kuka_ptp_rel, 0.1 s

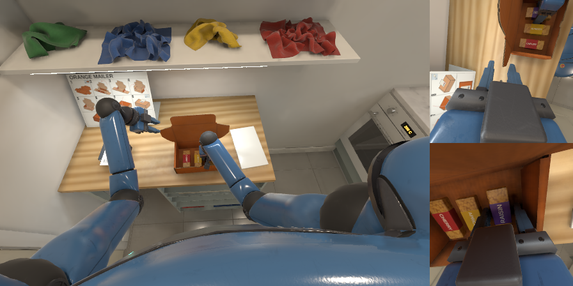R joints -20 13 80 -4 -86 26, 520 -75 19, 14 -2 -99, -12 -99 0, 54. L joints 4 26 93 30 -104 -94, 617 146 225, 22 -46 -86, -95 11 -30, 32. Torso joints 823. Base. Camera 98 -14 854, 51 -11 -85, -21 -98 0

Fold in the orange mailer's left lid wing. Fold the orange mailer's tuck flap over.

R: PTP_REL {A1 -0.01, A2 0.05, A3 4.04, A4 -0.01, A5 -4.08, A6 -0.25}
